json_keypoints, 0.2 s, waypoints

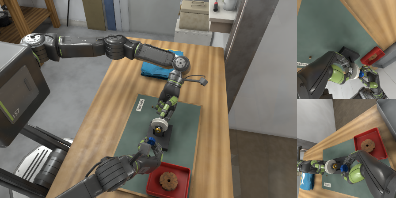R 579 -21 100, -19 92 -34, 79 -6 -61, 20, tips 15 31 123, 24 68 125, 6 66 125, -10 43 56, -22 42 51. L 595 94 93, -24 -97 0, 0 0 100, 15, tips 15 -32 124, 23 -62 125, 6 -62 124, -10 -43 56, -22 -42 51. Base. Camera 664 -398 742, -16 65 -74, 97 25 1
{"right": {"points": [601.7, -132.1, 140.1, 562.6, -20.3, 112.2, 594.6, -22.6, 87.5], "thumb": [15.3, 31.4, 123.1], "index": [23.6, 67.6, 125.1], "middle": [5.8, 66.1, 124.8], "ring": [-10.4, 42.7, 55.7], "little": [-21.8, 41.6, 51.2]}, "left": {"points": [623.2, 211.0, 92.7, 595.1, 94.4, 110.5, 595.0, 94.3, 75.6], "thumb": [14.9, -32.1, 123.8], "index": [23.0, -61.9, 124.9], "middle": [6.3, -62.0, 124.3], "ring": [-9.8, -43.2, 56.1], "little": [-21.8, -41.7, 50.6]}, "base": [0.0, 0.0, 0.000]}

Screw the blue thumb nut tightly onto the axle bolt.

{"right": {"points": [605.5, -119.7, 106.7, 583.0, -1.1, 103.6, 601.6, -1.0, 85.2], "thumb": [16.3, 41.3, 120.0], "index": [22.8, 61.7, 123.7], "middle": [5.8, 60.2, 122.8], "ring": [-9.8, 42.2, 56.0], "little": [-21.4, 41.6, 52.0]}, "left": {"points": [623.3, 211.1, 92.0, 595.1, 94.5, 102.7, 595.0, 94.4, 82.0], "thumb": [16.7, -48.5, 118.6], "index": [21.6, -53.3, 121.7], "middle": [5.9, -53.7, 121.1], "ring": [-10.0, -43.0, 56.0], "little": [-21.3, -41.3, 50.8]}, "base": [0.4, 0.0, 0.000]}
